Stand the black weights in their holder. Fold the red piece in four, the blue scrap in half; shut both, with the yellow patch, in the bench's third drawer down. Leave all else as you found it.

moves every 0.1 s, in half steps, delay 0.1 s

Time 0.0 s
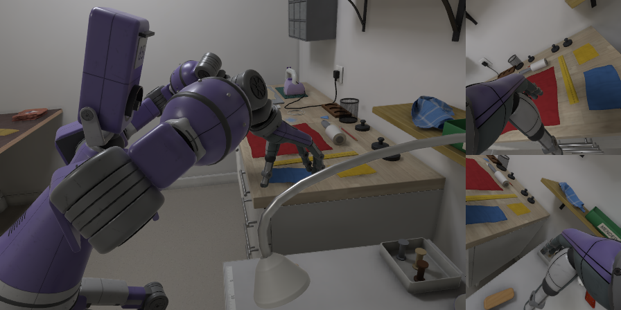C523 R518577407500600500591500542096t515488623i521606624m504606625r487607622e456542334 L499582516500600500409500458096t515512623i521394624m504394625r487393622e422566549

hold
B500501499
B501503497
B501505494
B502508491
B502511489
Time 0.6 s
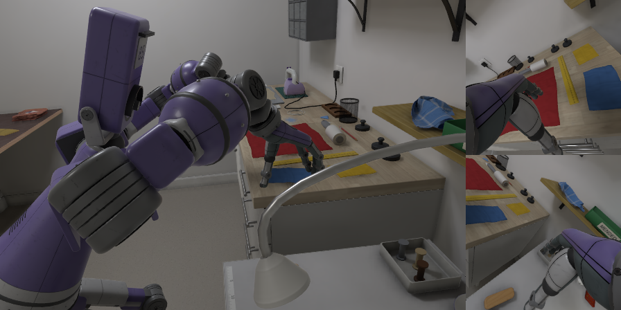C523 R518577407500600500591500541096t515488623i521606624m504606625r487607622e454542334 L499582516500600500409500459096t515512623i521394624m504394625r487393622e423566549

B503514486
B504516483
B504518480
B504521477
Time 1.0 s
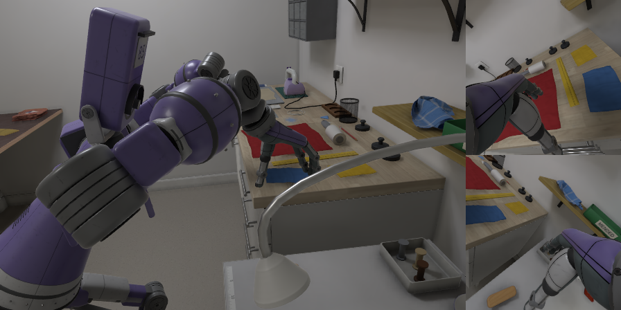C523 R515577407500600500593500537096t515488623i521606624m504606625r487607622e449542337 L502582517500600500407500463096t515512623i521394624m504394625r487393622e427566553

B505523475
B506525473
B507526472
B507529469
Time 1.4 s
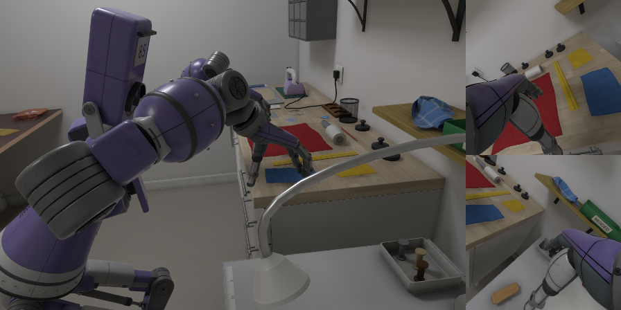C523 R511577407500600500595500530096t515488623i521606624m504606625r487607622e440542342 L506582518500600500405500470096t515512623i521394624m504394625r487393622e434566560

B507531466
B508533464
B508534463
B508535462
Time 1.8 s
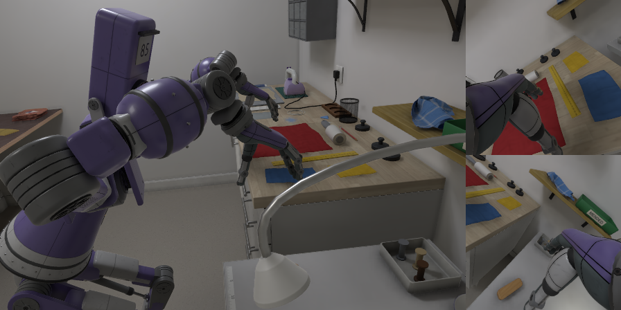C523 R506577407500600500598500520096t515488623i521606624m504606625r487607622e429542350 L512582519500600500402500480096t515512623i521394624m504394625r487393622e445566567

B509537460
B510538459
B510539458
B509539458
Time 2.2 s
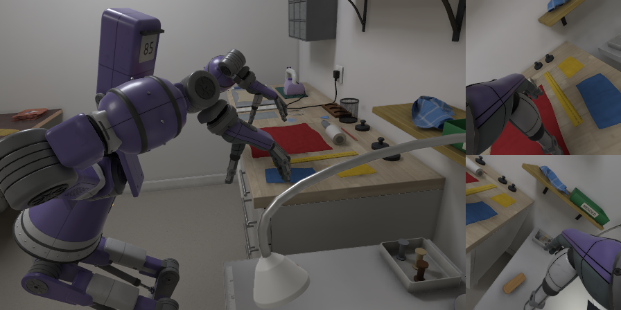C523 R500577409500600500600500508096t515488623i521606624m504606625r487607622e417542361 L519582519500600500400500492096t515512623i521394624m504394625r487393622e459566575

B509539458
B510539458
B510539458
B510539458
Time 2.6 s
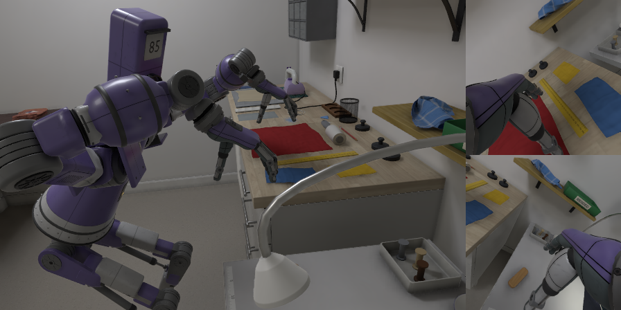C523 R494577411500600500600500495096t515488623i521606624m504606625r487607622e405542375 L527582518500600500400500505096t515512623i521394624m504394625r487393622e474566581

B510539457
B510539457
B509538458
B509537460
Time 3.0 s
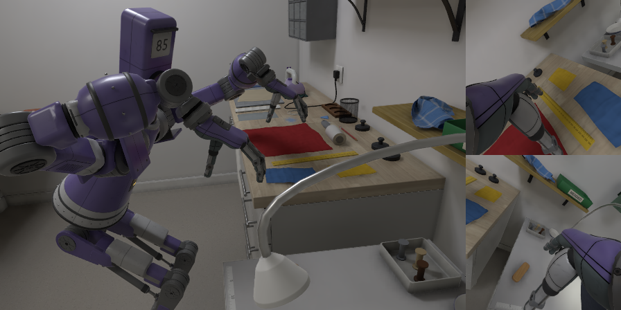C523 R488577414500600500598500482096t515488623i521606624m504606625r487607622e395542390 L535582516500600500402500517096t515512623i521394624m504394625r487393622e490566586

B509536461
B508535462
B508534463
B508532465
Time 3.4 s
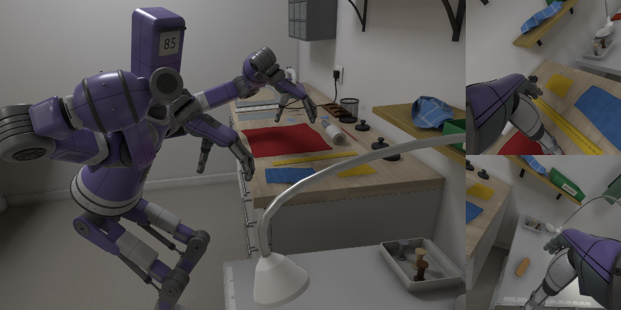C523 R483577418500600500596500471096t515488623i521606624m504606625r487607622e388542405 L541582513500600500404500529096t515512623i521394624m504394625r487393622e506566588

B507531467
B507529469
B506527471
B506525473
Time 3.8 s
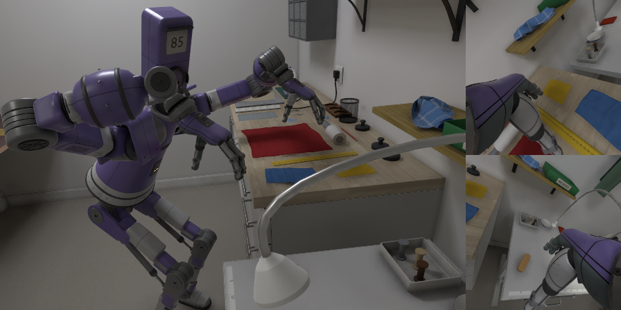C523 R479577422500600500592500461096t515488623i521606624m504606625r487607622e383542418 L547582510500600500408500539096t515512623i521394624m504394625r487393622e519566588

B505522475
B505520477
B504518480
B503516484
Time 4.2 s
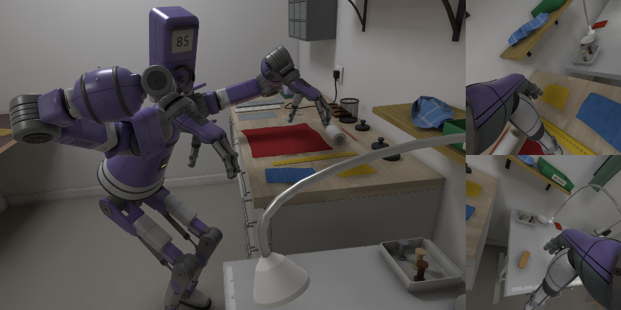C523 R476577424500600500589500454096t515488623i521606624m504606625r487607622e380542428 L551582507500600500411500546096t515512623i521394624m504394625r487393622e529566587

B503513486
B502510489
B502508492
B501506494
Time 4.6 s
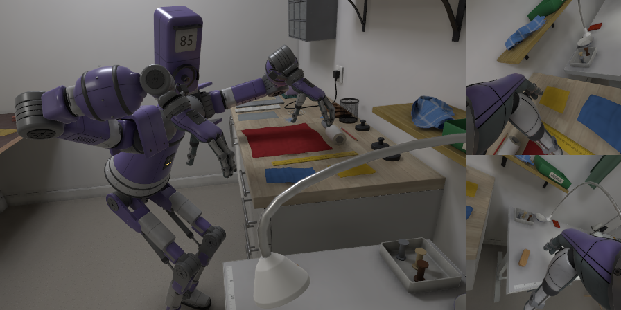C523 R475577426500600500587500450096t515488623i521606624m504606625r487607622e379542435 L553582506500600500413500550096t515512623i521394624m504394625r487393622e535566587

hold
hold
hold
hold
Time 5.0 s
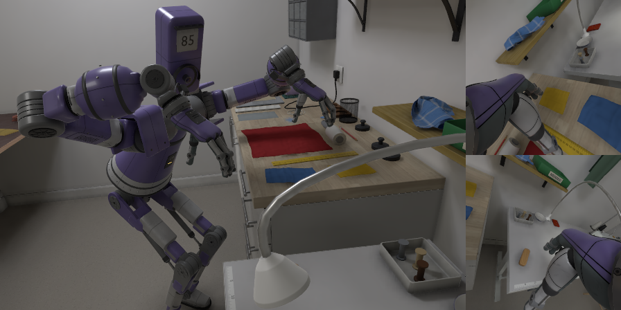C523 R475577427500600500586500449096t515488623i521606624m504606625r487607622e379542436 L553582506500600500414500551096t515512623i521394624m504394625r487393622e536566587

hold
L511502512500498500500t500497501i500503501m500504500r500504500
L523506525500494497500t500491501i500509501m500509500r500510500
L541512544499490496500t500488501i500511501m500512500r500512500
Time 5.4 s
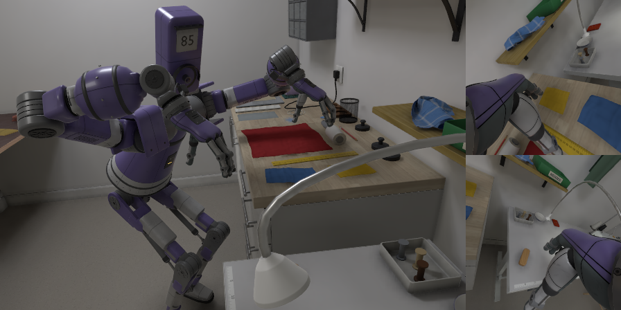C523 R475577427500600500586500449096t515488623i521606624m504606625r487607622e379542436 L554582506500600500413500550096t515512623i521395624m504394625r488394622e536566587

L555514558499486496500t500488500i500512500m500512500r500512500
L564516568499484496500t500489500i500511500m500512500r500512500
L569518573499484493500t500488500i500511500m500512500r500512500
L570518574499484493500t500486500i500512500m500512500r500512500e486514558
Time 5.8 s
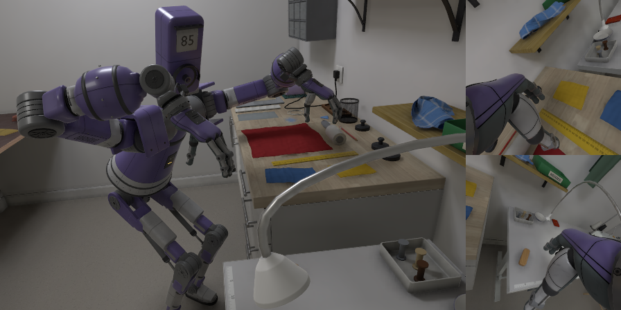C523 R475577427500600500586500449096t515488623i521606624m504606625r487607622e379542436 L565585518503600499409503541073t515497624i521410625m504409625r488409622e535570597

L570518574499482493500t500488500i500511500m500512500r500512500e484508550
L570518574499482493500t500489500i500511500m500511500r500510500
L570518574499482496500t500491499i500506499m500503499r500505500
L569518573499484496500t500501500i500502500m500501500
